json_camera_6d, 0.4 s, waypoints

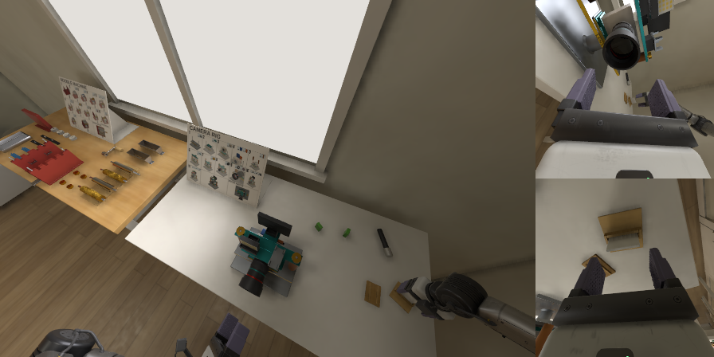R 479 393 583, -1 60 80, 64 61 -46, 70. L -88 406 494, 48 -68 56, 45 -35 -82, 82. Base. Camera 778, 0 -60 -80
{"right": {"position": [0.479, 0.393, 0.583], "rotation": [0.765, -0.512, 0.389, 0.643, 0.614, -0.457], "gripper": 0.070}, "left": {"position": [-0.088, 0.406, 0.494], "rotation": [-0.749, -0.648, -0.136, 0.453, -0.351, -0.820], "gripper": 0.082}, "base": [0.000, 0.000, 0.000]}

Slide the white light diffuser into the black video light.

{"right": {"position": [0.480, 0.415, 0.612], "rotation": [0.765, -0.517, 0.384, 0.644, 0.611, -0.461], "gripper": 0.070}, "left": {"position": [-0.088, 0.406, 0.494], "rotation": [-0.749, -0.648, -0.137, 0.453, -0.351, -0.820], "gripper": 0.082}, "base": [0.000, 0.000, 0.000]}
